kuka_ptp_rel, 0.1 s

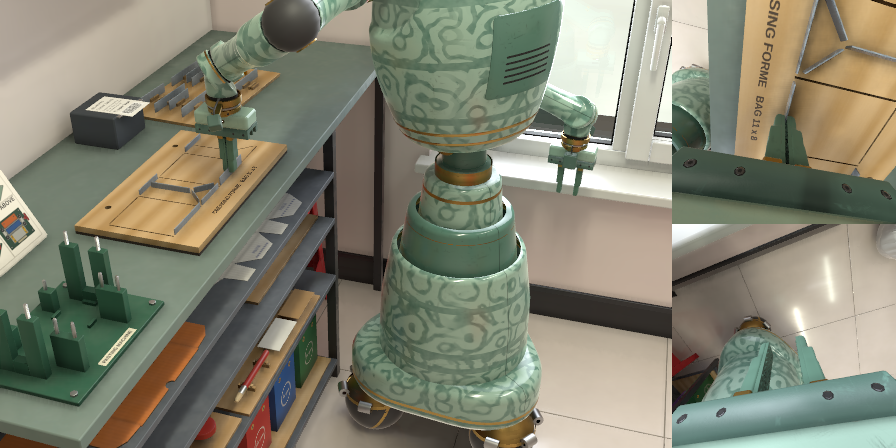R joints 34 -9 142 91 148 79 80, 3 -377 549, 1 1 -100, -87 -50 -1, 30. L joints 92 128 -120 130 89 -71 -29, 149 499 839, 1 -1 -100, 82 57 0, 1. Torso joints 313. Base. Camera -1242 1246 1652, 69 -50 -52, -59 -80 -2

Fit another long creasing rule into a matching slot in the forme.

L: PTP_REL {A1 0.06, A2 -0.48, A3 -0.64, A4 -0.11, A5 -0.76, A6 0.20, A7 0.63}
L: GRIP(0.0)
